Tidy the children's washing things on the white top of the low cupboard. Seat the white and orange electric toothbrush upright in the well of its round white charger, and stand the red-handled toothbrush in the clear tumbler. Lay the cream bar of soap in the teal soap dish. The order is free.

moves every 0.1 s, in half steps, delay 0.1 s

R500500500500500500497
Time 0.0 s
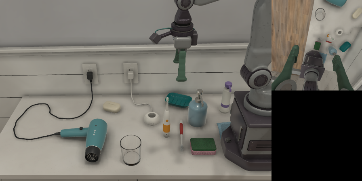C534 R530618449500600500504500600100

R502514510500494500500
R505536528500486500494
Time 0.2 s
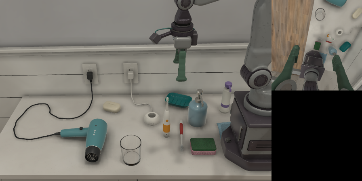C534 R530619450500600500502500600097

R505558544498478502500
R507572552498472502496
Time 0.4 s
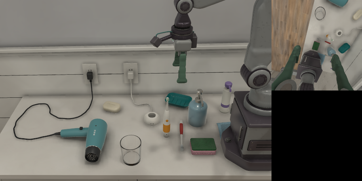C534 R531625455499600499494501600092

R508578558498468502500
R508578559499466504495
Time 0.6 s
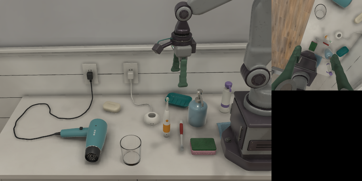C534 R531632459499600498485501599089

R508578558499468504500
R508578558499468504495
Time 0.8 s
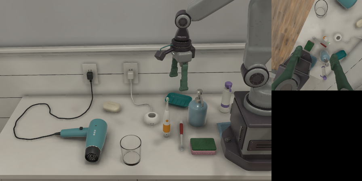C534 R532642467497600497470502596084

R508578558499468504500
R508580559501466504496
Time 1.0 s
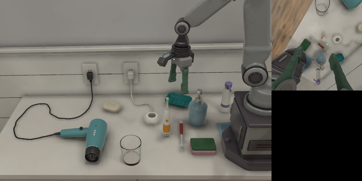C534 R533649472496600496462502592079

R508578559501466504500
R508578559500468502496
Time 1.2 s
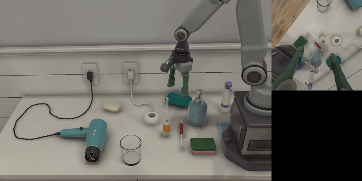C534 R534660480495600495448502585075

R507576556502468502500
R506574550502468502500
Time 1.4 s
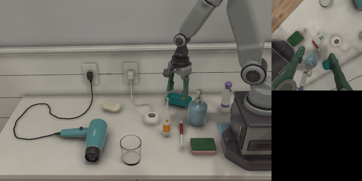C534 R534666485496600494441502581071

R497562531502472502500
R487544506502480502500
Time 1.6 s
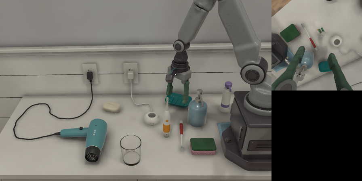C534 R535674490496600494432501573071

R487524494502488502500
R493510497500494502500
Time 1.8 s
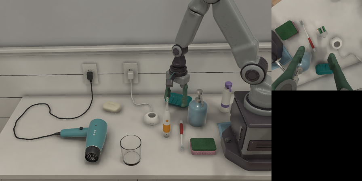C534 R533678489496600495427500568071

hold
hold
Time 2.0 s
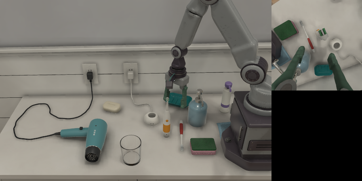C534 R533679489495600494426500568071

R497500496
R487510482
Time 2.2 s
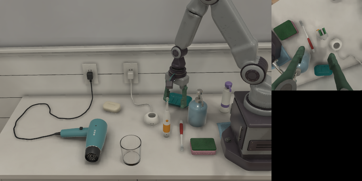C534 R533679489495600494426500568071

R476520466502498500489
R471524460
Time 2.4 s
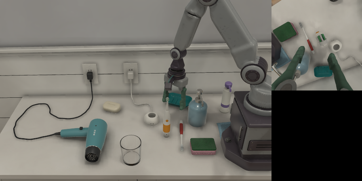C534 R530681486495600495426500567071

R472522466500500500478
R475520470
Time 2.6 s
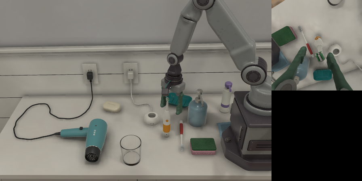C534 R528683483496600495426500567055

R475518474
R485510484
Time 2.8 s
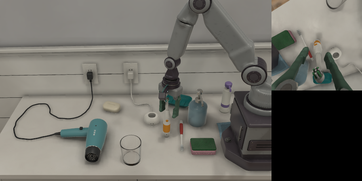C534 R525685479496600495426500567049

R495504495
hold
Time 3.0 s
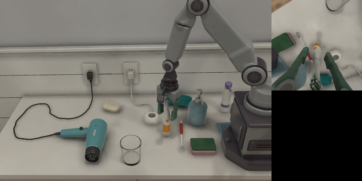C534 R524686478496600495426500567049

R500500500500500502464
hold
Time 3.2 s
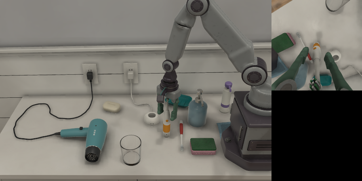C534 R524686478495600495426500567048

hold
hold
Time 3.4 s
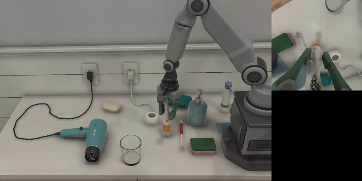C534 R524686478495600495426499567025

hold
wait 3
R492472514500498500500
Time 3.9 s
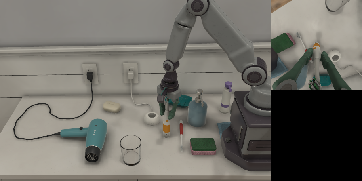C534 R524686478495600495426499567024

R485448529500496500500
R471450556500490500500
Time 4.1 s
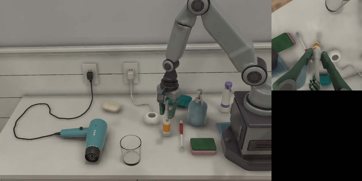C534 R523682480495600495425499566024

R458464578500486500500
R454472587500484500500
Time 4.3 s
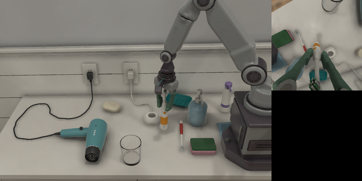C534 R519677487495600495422500563024

R457476582502484500500
R466494565502488500500
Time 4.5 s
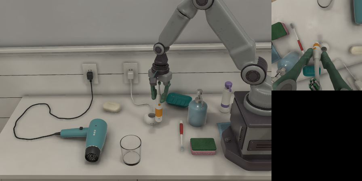C534 R514674496496600494419500558024

R477508542500490502500
R489510518500494502500
